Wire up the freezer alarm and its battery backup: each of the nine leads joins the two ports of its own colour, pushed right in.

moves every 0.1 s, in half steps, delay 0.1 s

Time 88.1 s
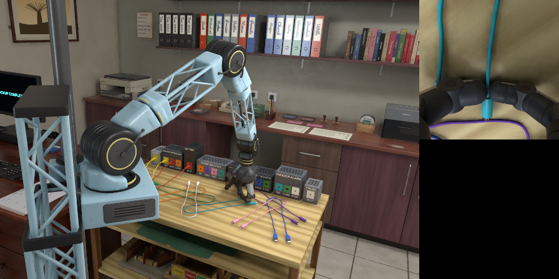C517 R546685619500600501459499591000t500486657i530619662m500510659r470618662e515520562

R501478496i500492506r500492506
R499470498i500492505r500492505
R500460500t500502499i500496503m500496498r500492505
R501456502t500501500m500498500r500496503
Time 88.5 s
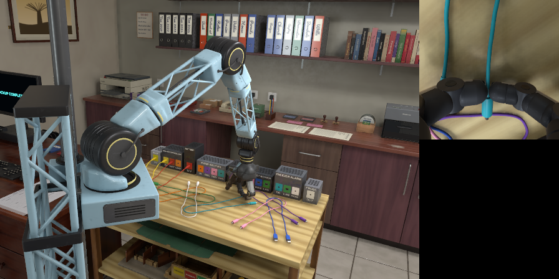C517 R546680619500600500459500591000t500486657i530608670m500510659r470608670e513515561

R500470500r500497501
Ri500505497m500497499r500501499
Rt500502499r500505497
Ri500505496r500502499
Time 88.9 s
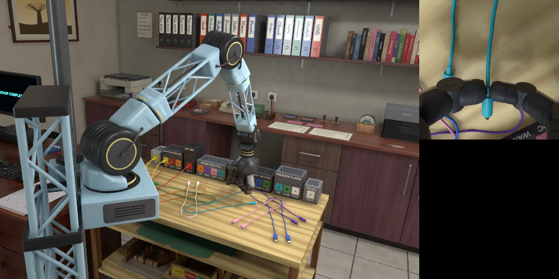C517 R547675619500600500459500591001t500486658i530610669m500510660r470605671e512513559

Ri500504497r500501499
Rr500503498
R506492500500496500500r500502498
R518476499502486499500
R532464495502476501500r500500499
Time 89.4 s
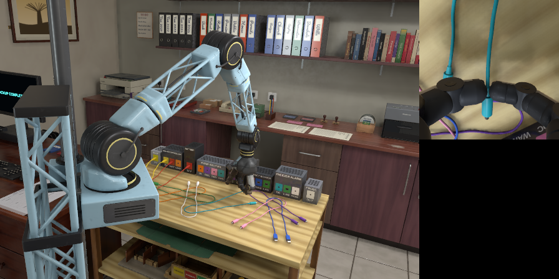C517 R547674619500600500457500590001t500486658i530612668m500510660r470610669e513512558

R545458492503468503500r500498501
R557462489505464503500t500503499i500502499m500496498r500496502
R564470485505462505500i500501499r500494504
R569484481505460505500
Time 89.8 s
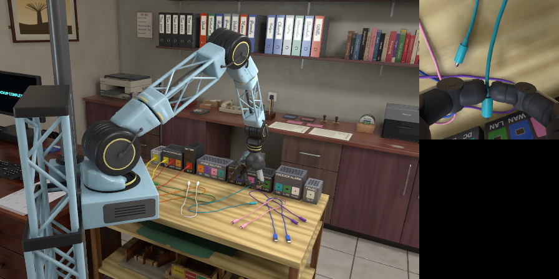C517 R557667618498600503438497578001t500486658i530612667m500510660r470607670e521512547

R572500482504460505500m500495498r500499501e552534457
R570512489503462503500i500498501r500501499
R568520498503462503500r500502498
R560528506503464503500i500498501r500503498
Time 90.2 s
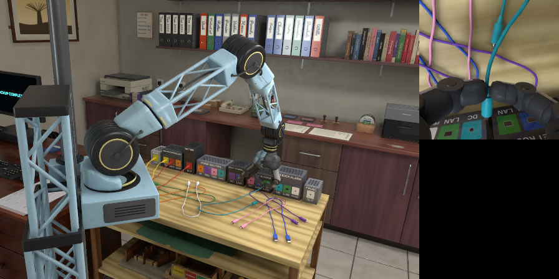C517 R571667615494600504418493557000t500486658i530611668m500510660r470605671e532521539

R551530511503470503500i500498501
R539528514502480501500i500497501
R526522513
R517514510500498500500t500503498i500499501
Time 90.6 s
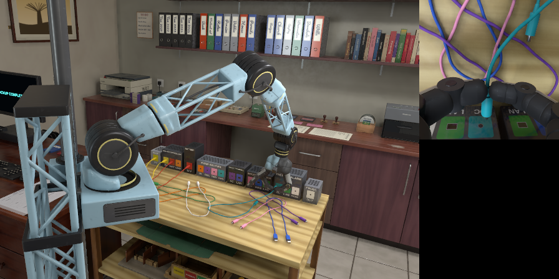C517 R581672617490599504409489540000t500486658i530608669m500510660r470608669e538532539

R507506504t500503499i500498501m500496498r500498501
Ri500499501m500497498
Rr500499501
hold
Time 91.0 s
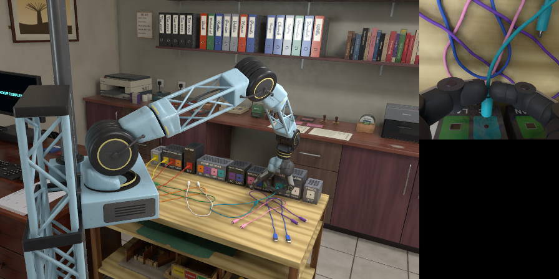C517 R583674618490599504409489540000t500486658i530606670m500510660r470606670e538534540

R502498506t500503498i500502499m500495497r500502499
R504496514501500502500i500503498r500503498
R505498519i500504497r500504497
R506504515i500504497r500504497
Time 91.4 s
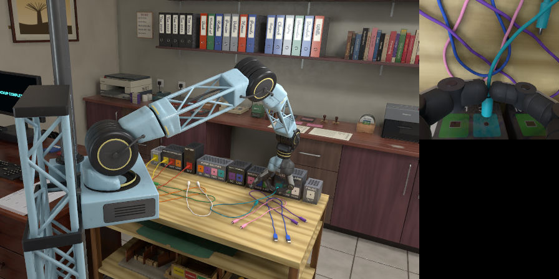C517 R583673620490599504409489540000t500487658i530608669m500510660r470608669e538535541

R505508511r500503498
R507510511i500502499
R505510511r500502499
R505504509500498500500
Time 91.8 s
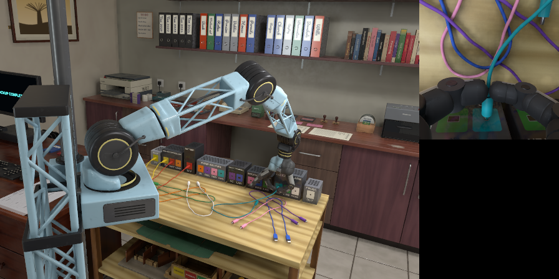C517 R585675622489599504409489540000t500487658i530612666m500510660r470612667e539539543

R504498507500496500500i500501500
R503496510500496500500i500501499
R501496512500496500500i500501499r500501499
R501494512i500502499r500502499
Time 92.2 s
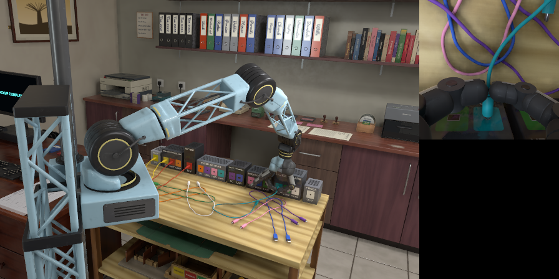C517 R585675623489599504408489539000t500487658i530613666m500510660r470613666e539540543

R502494514502498499500i500503498r500502498
R502494516r500502499
R503496518t500504498i500503497m500494497
R503498520i500505496m500493497r500500501
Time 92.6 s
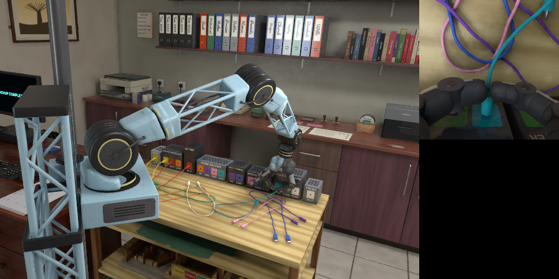C517 R585675624489599504408488537000t500486658i530614666m500510660r470615664e539540543

R504498522t500505497m500492496
R505496519i500505496m500491495r500501499
R505496519
Rt500506496i500502498m500490494
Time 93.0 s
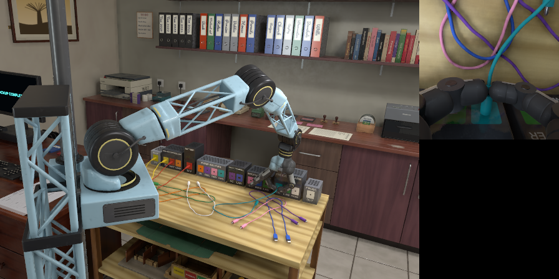C517 R585675625489599504408488537001t500486658i530616665m500510660r470616665e539541544

hold
Rt500507496i500502499m500488493r500501499
hold
R504496515i500504497m500489494r500497502
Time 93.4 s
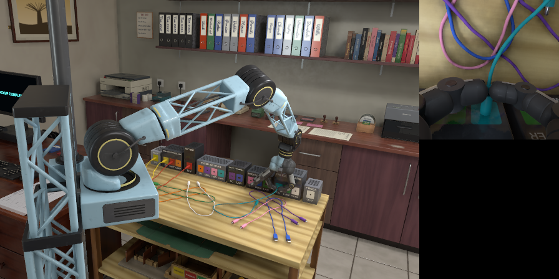C517 R585675625489599504408488537000t500486658i530615665m500510660r470615665e539541544

R503496510t500502498i500505496m500496497r500505496
R499496504t500496499i500507494m500505499r500507495
R499496502t500494500i500506495m500507500
R498496501t500494500i500505496m500508500r500505495
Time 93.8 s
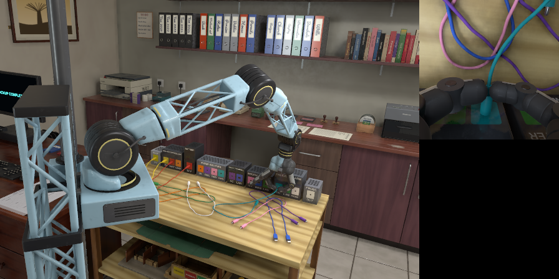C517 R585675625489599505408488537004t500485657i530621661m500512660r470617664e539540544

R497498497r500504496
R499496496t500498500m500502500r500507493
Ri500502498r500506495
Rr500503497
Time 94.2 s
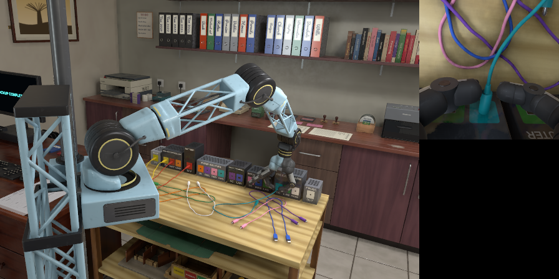C517 R585674625489599504408488537015t500480658i530623659m500518660r470622659e538540543

Rr500501500
hold
R500496500
R499486498t500501500
